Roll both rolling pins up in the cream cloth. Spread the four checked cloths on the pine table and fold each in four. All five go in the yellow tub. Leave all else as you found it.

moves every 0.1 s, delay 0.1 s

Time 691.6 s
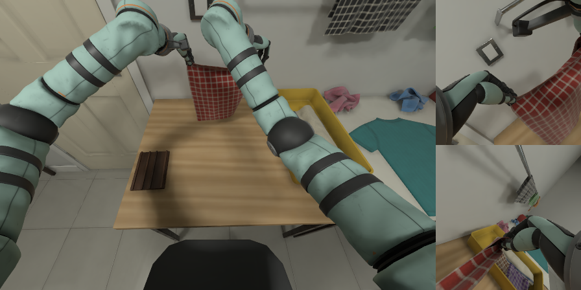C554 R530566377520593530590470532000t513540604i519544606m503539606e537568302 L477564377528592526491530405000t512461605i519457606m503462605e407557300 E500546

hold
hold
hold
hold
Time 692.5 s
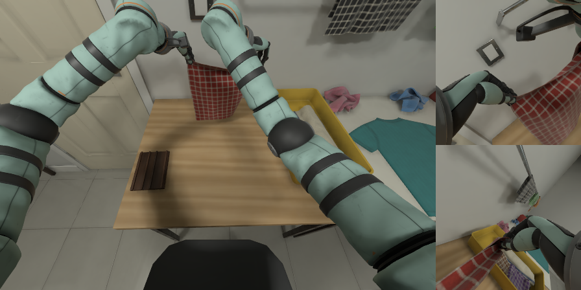C554 R530567377520593531590470532000t513540604i519544606m503539606e538569302 L477563377532591526492529405000t512461605i519457606m503462605e407557300 E500546

R501507501501500501500 L508485502497501489500
R501506501 L508486502497501489500
R501505501501499501500 L507485502497501489500
R501506501501499502500 L507485502496501489500
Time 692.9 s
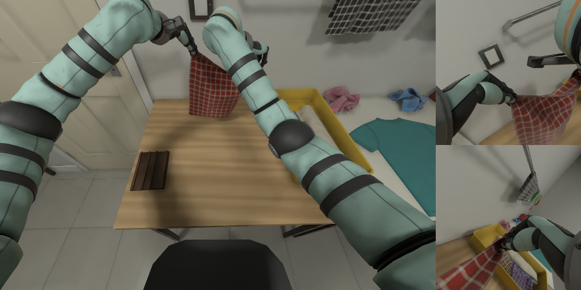C554 R530570378519593531590471531000t513540604i519544606m503539606e538570301 L481557379546586520494525403000t512461605i519457606m503462605e409556301 E500546

R502506500 L507485501496501489500
R502506500500500501500 L507485501497501489500
R501505501500500501500 L506487501498501491500
R501502500 L504491501499500494500
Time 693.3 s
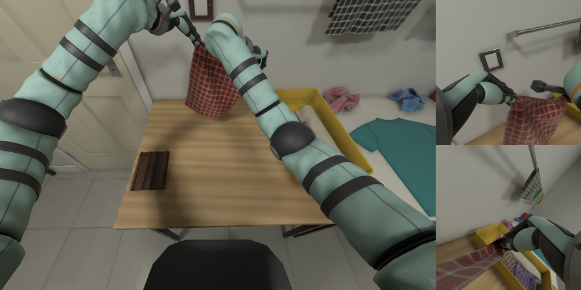C554 R530573379517593532591472532000t513540604i519544606m503539606e539571301 L484550380561578514497520402000t512461605i519457606m503462605e411555302 E500546

R501500499 L503495500499500496500
hold
hold
hold
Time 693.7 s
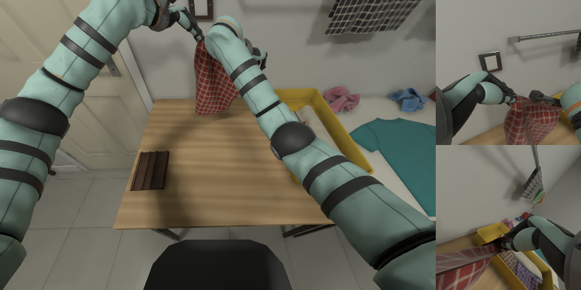C554 R530574380517593532591473532000t513540604i519544606m503539606e540571301 L486548380566574512498519402000t512461605i519457606m503462605e412555303 E500546

hold
hold
hold
hold
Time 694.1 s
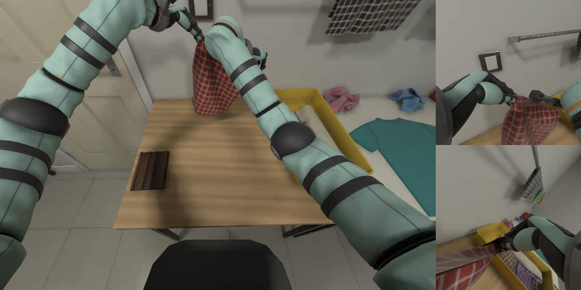C554 R530574380517593532591473532000t513540604i519544606m503539606e540571301 L486548380566574513498519402000t512461605i519457606m503462605e412555303 E500546

hold
hold
hold
hold
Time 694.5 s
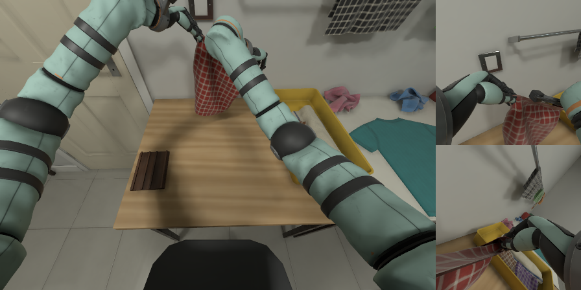C554 R530574380517593532591473532000t513540604i519544606m503539606e540571301 L485548380566574513498519402000t512461605i519457606m503462605e412555303 E500546

hold
hold
hold
hold
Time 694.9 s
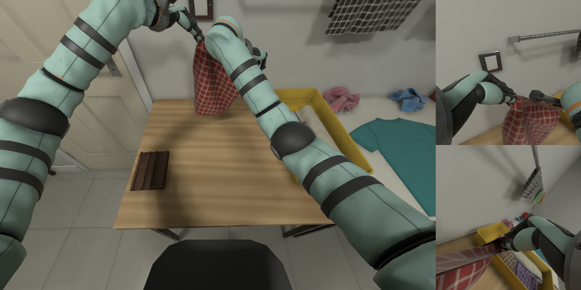C554 R530574380517593532591473532000t513540604i519544606m503539606e540571301 L485548380566574513498519402000t512461605i519457606m503462605e412555303 E500546

hold
hold
hold
hold
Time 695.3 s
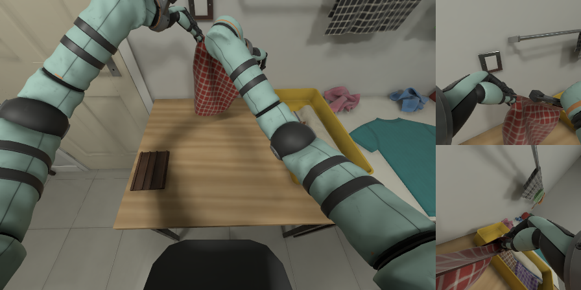C554 R530574380517593532591473532000t513540604i519544606m503539606e540571301 L485548380566574513498519402000t512461605i519457606m503462605e412555303 E500546

R506499499501502500500 L503503499501500502500
R511499501501503500500 L506509500501500504500
R515500502500505500500 L509514501501500506500
R517501501500506500500 L510517502502499508500
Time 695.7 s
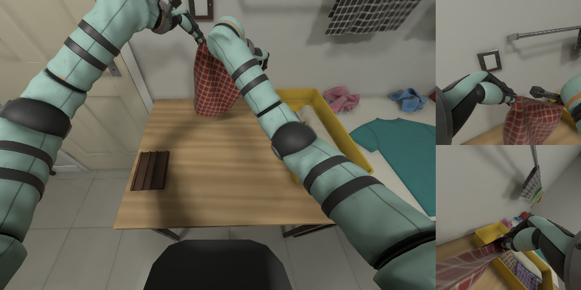C554 R533574381517593533591473530000t513540604i519544606m503539606e541571302 L487551381563576513497519402000t512461605i519457606m503462605e413556303 E500546

R516503500500506500500 L509519501502499508500
R514504500500505500500 L507519500502500508500
R511504500500504500500 L505518499503500508500
R508505499500504500500 L504518498503499508500
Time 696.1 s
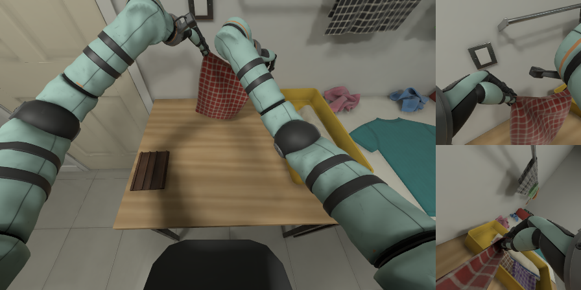C554 R539576381520593531594473522000t513540604i519544606m503539606e542571302 L490560382554583516495522403000t512461605i519457606m503462605e416558304 E500546

R505506498500503500500 L503519498503499508500
R502507497501502500500 L501520497503499508500
R500510496501502500500 L499519495503499508500
R499512494 L497518493504499508500
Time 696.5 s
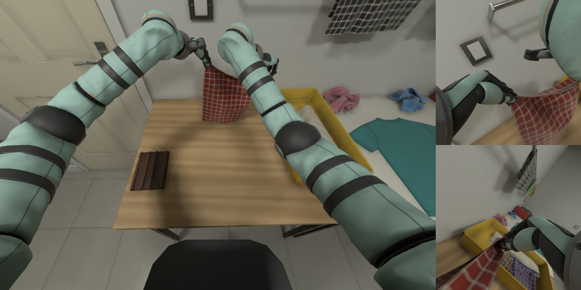C554 R541580381521593530595473517000t513540604i519544606m503539606e542572302 L490569382543588521494526404000t512461605i519457606m503462605e417561303 E500546

R498512492e502507497 L495518491503499507500
R496511491e501507497 L494516490502500505500
R495511489 L493514489501501504500
R492510488499499500500 L491514488501501504500
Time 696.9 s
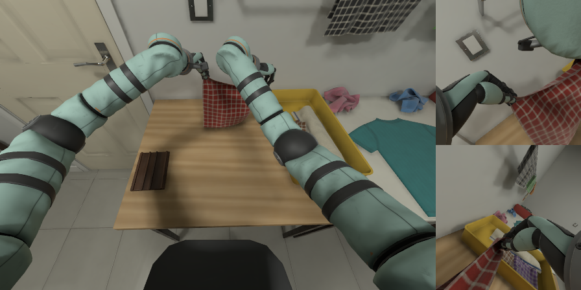C553 R540586379522593530595472516000t513540604i519544606m503539606e543577300 L488578379534591525492530405000t512461605i519457606m503462605e414566302 E500546

R489508487499498500500 L489513486500501503500
R488508485500497500500 L489511485500502502500
R489507484500496500500 L489510484500502502500
R490507484500496501500 L490511484500502502500
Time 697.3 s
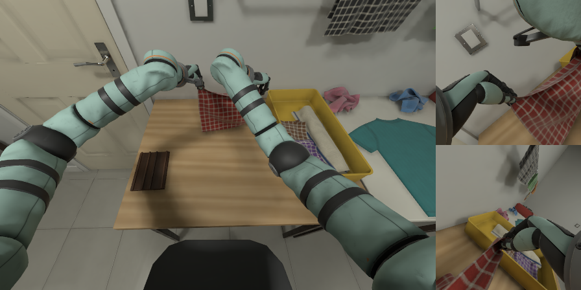C553 R536591374521593530594473519000t513540604i519544606m503539606e541584296 L483585374530592526489530405000t512461605i519457606m503462605e408569298 E500546

R491508484500497500500 L491512484501502502500
R493508484500497500500e502514492 L492512484501502502500
R493507483500497500500e505513493 L492511484501502501500
R494508483500497500500 L492511484501502501500
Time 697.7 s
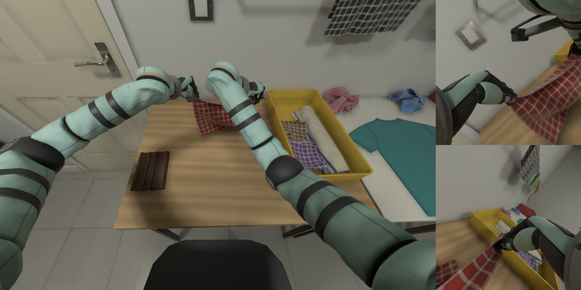C553 R531595367519593531593473525000t513540604i519544606m503539606e540592292 L478591367528592526485531406000t512461605i519457606m503462605e401573293 E500546

R494507482500496500500 L493511483501502501500
R494507482500496500500e504512491 L494510483501503501500
R496505486500497500500e505508494 L496508485501502501500
R499503490499498500500e503506496 L498506489501501501500
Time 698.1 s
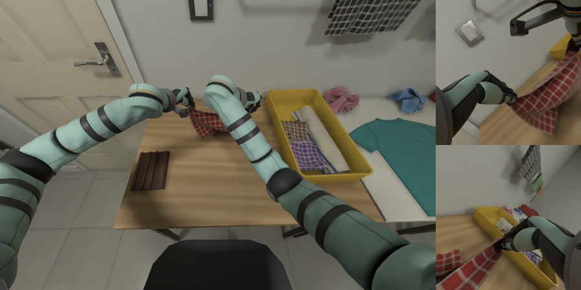C553 R528599360517593533591473530000t513540604i519544606m503539606e541598287 L475596360528592527481533407000t512461605i519457606m503462605e395576288 E500546

R500501494
L500499499500501500500
L500498499
R501499499
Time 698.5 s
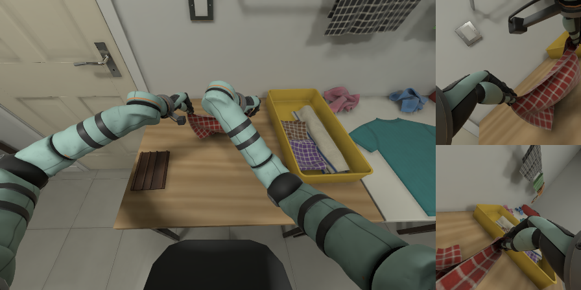C553 R527600358517593532591473532000t513540604i519544606m503539606e542600285 L474598358528592527480533408000t512461605i519457606m503462605e394577286 E500546

hold
hold
hold
R501497493501498500500 L501496494
R501495487501497499500 L501494488501501500500
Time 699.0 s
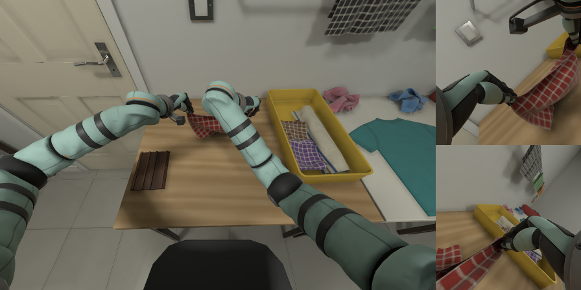C553 R527600358517593532591473532000t513540604i519544606m503539606e542600285 L474598358528592527480533408000t512461605i519457606m503462605e393577286 E500546

R501494481501496498500 L500493482501503500500
R501493477501495497500 L500493478500503500500
R501495476501495497500 L501495476500503500500
R501497477502494497500 L501496477500504501500
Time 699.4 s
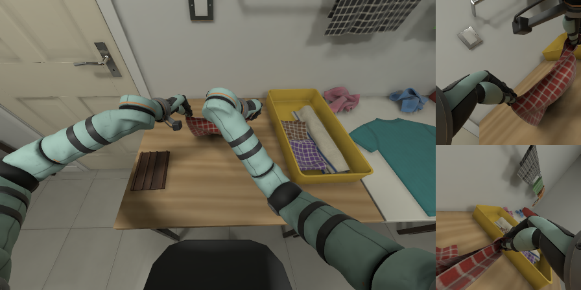C553 R527598350517592535588470537000t513540604i519544606m503539606e542605280 L474596351529592527477534409000t512461605i519457606m503462605e390577283 E500546

R501499477502494497500 L501498477500504501500e490495493
R501500476501494497500 L501499477500504500500
R501502476501494497500 L501501477500504500500
R501504477502493496500 L501503477501504501500
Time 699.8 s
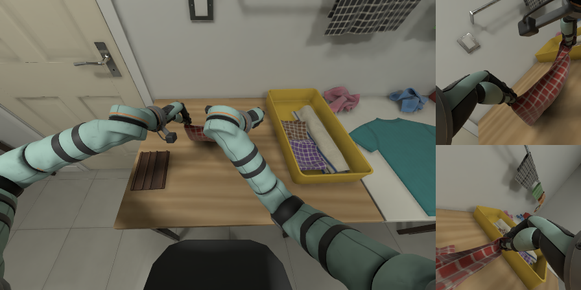C553 R527597340517590539583465544000t513540604i519544606m503538606e544612273 L473595340530592526472534410000t512461605i519457606m503462605e386575280 E500546

R501506477502493496500e514512483 L501504477502504501500
R502507478502493497500e514512482 L501506477502504501500
R502506482502494498500e513509485 L501506481502503501500
R501505487502496498500 L501504487501502501500
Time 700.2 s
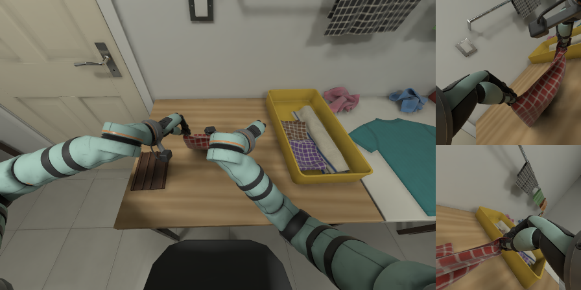C553 R527600330517588544575459552000t513540604i519544606m503538606e550617266 L473598331531591526467536413000t512461605i519457606m503462605e382577275 E500546

R501502493501498499500 L501501493
L501500498500501500500
R501499499
hold
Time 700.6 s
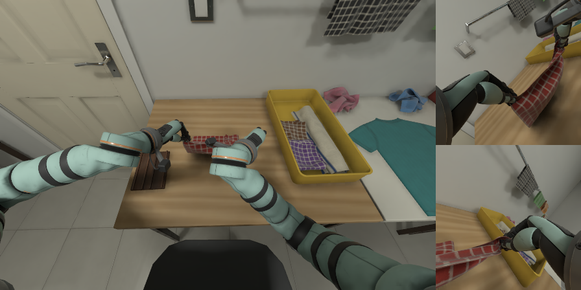C553 R527602327517587546573457554000t513540604i519544606m503538606e553619263 L474600328531591527464537414000t512461605i519457606m503462605e381579273 E500546

hold
hold
R501503497 L501503496
R501508494499500500500 L501509493500501501500
